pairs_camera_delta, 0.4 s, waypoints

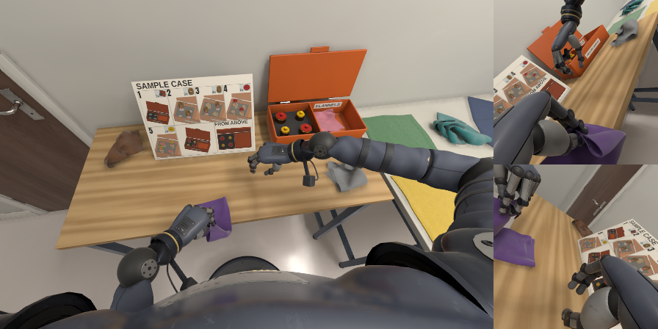R 47 20 650, -25 46 85, -94 -31 -12, 28, tips 15 25 124, 24 69 125, 6 69 125, -10 40 66, -22 39 59. L -109 174 572, 17 28 95, -52 84 -15, 0, tips 14 -41 125, 25 -49 125, 6 -52 126, -10 -43 56, -22 -42 51. Base. Head -8 58. Camera 1525, 0 -53 -85

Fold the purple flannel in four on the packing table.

R: position x=-2 y=+0 z=+0 rotation rx=+0.0 ry=+0.1 rz=+0.0 grip=+1 index index_x=+0 index_y=+0 index_z=+0 middle middle_x=+0 middle_y=+0 middle_z=+0 little little_x=+1 little_y=+0 little_z=-1 | L: position x=-5 y=-15 z=+9 rotation rx=-13.9 ry=-7.6 rz=+1.3 thumb thumb_x=+8 thumb_y=-46 thumb_z=-27 index index_x=-8 index_y=+22 index_z=-12 middle middle_x=-2 middle_y=+22 middle_z=-14 ring ring_x=+0 ring_y=+0 ring_z=+0 little little_x=+1 little_y=+1 little_z=+1 | base forward=+0 left=+0 turn_left=+0.0
